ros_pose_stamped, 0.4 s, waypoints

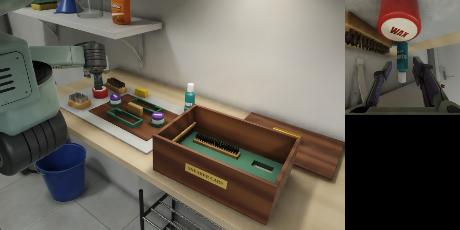R 680 393 83, 52 69 -50, -80 60 0, 52. Base. Camera 72 -437 462, 69 53 -49, 62 -79 3
pose: {position: {x: 0.6797, y: 0.3930, z: 0.0832}, orientation: {x: -0.386, y: 0.775, z: 0.223, w: 0.448}}
gripper: {position: 0.0516}
base: {forward: 0.0000, left: 0.0000, turn_left: 0.000}

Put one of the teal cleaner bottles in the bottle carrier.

pose: {position: {x: 0.6934, y: 0.4109, z: 0.0702}, orientation: {x: -0.386, y: 0.775, z: 0.223, w: 0.448}}
base: {forward: 0.0000, left: 0.0002, turn_left: 0.000}
